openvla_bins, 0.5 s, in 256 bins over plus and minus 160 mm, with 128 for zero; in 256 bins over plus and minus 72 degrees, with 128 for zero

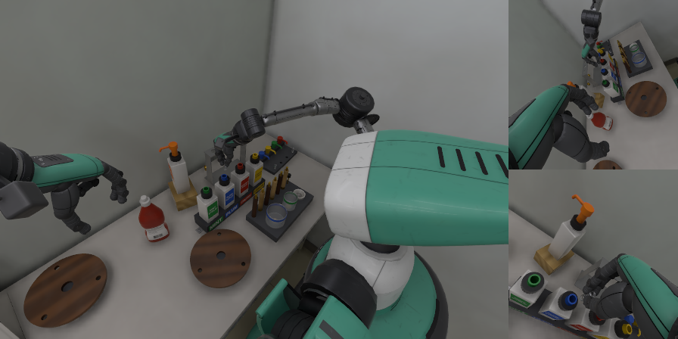R -100 -26 797, -6 73 69, -72 -51 48, 2, tips 15 37 124, 24 52 125, 6 57 126, -10 42 60, -22 40 54. L -256 68 392, -7 72 69, -37 62 -69, 53, tips 16 -13 125, 24 -81 126, 7 -81 126, -10 -40 66, -21 -39 60. Base. Camera 800, 7 -72 -69

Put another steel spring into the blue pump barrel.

123 137 131 128 126 127 0 128 128 128 128 128 128 128 128 128 128 128 128 128 128 128 128 128 128 128 128 128 143 128 128 128 128 128 128 128 128 128 128 128 128 128 128 128 128 128 128
